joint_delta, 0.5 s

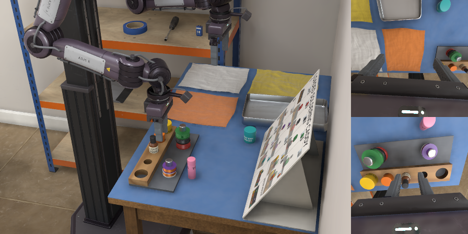R joints -31 5 3 112 -35 -80 30, 274 -214 894, 0 0 -100, 8 -100 0, 37. L joints -12 -1 -17 118 -13 -107 29, 360 108 1023, 0 0 -100, 0 -100 0, 110. Torso joints 945. Base. Camera 809 -1360 1755, -33 78 -54, 93 37 -4

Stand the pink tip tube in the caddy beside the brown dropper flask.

R643461559397481452442503 L499501500502500500500500 B500500500
